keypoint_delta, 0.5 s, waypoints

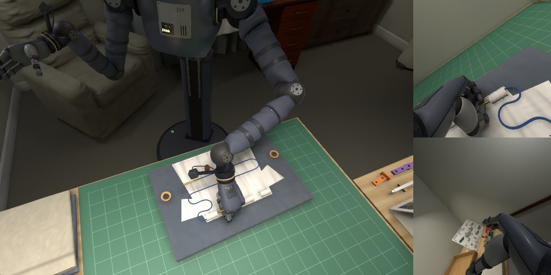R -540 416 554, 16 19 -97, -97 -12 -19, 96, tips 15 -12 123, 21 106 124, 4 106 125, -13 107 122, -28 104 102. L 56 799 295, -9 99 -4, -40 0 92, 0, tips 17 -34 106, 19 -55 108, 7 -44 68, -10 -40 60, -21 -40 55. Base. Camera 817, 0 79 61, 100 0 0

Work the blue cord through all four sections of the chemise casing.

R500500500 L500500500499500504502500496t500502499i499494499m500500504r500500504l500501505 B500500500
